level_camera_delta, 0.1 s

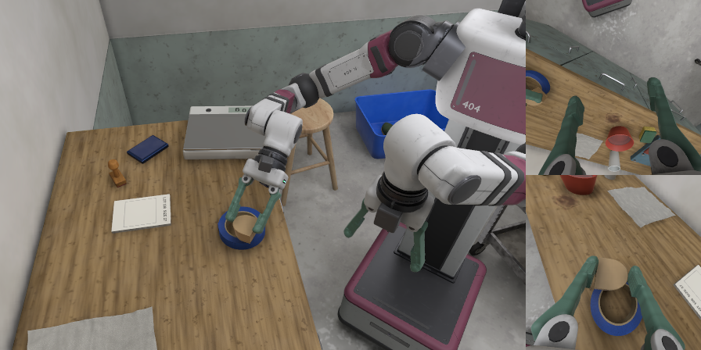R -33 671 554, -40 58 -71, -87 0 49, 48. L 199 555 408, 0 100 0, 82 0 -58, 100. Camera 756, 0 70 72, 100 0 0

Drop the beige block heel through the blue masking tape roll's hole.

R486504536500506501491 L500500500500500500500
